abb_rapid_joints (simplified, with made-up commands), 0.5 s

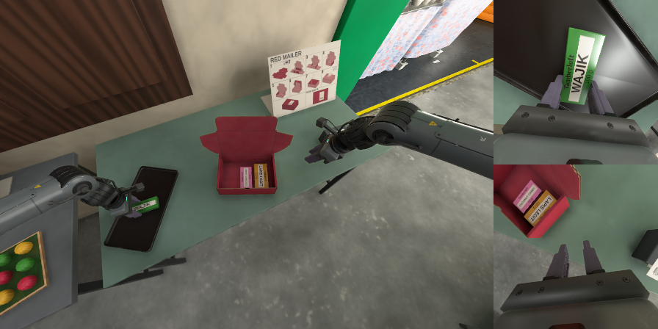R joints 111 50 -124 100 -48 12 -94, 555 -248 179, 21 31 -93, 83 -56 0, 30. L joints 92 73 -122 101 -61 -5 -132, 394 463 23, 0 0 -100, -93 -36 0, 48. Torso joints 419. Base. Head 0 62. Camera 224 0 733, 47 0 -88, 0 -100 0
T_ROB_R: MoveAbsJ [111.3,50.4,-124.1,100.2,-48.1,12.4,-93.8], v10, fine, tool0;
T_ROB_R: g_MoveTo 29.9;
T_ROB_L: MoveAbsJ [92.4,72.7,-121.9,100.9,-60.6,-4.7,-132.3], v10, fine, tool0;
T_ROB_L: g_MoveTo 47.8;
Set_torso [418.7];
Set_base [0.0,0.0,0.0];
Set_head [0.0,62.0];

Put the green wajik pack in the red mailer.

T_ROB_L: MoveAbsJ [98.8,76.5,-117.5,105.5,-71.1,-3.0,-131.0], v150, fine, tool0;
T_ROB_L: g_MoveTo 44.2;
Set_base [0.0,0.1,0.0];
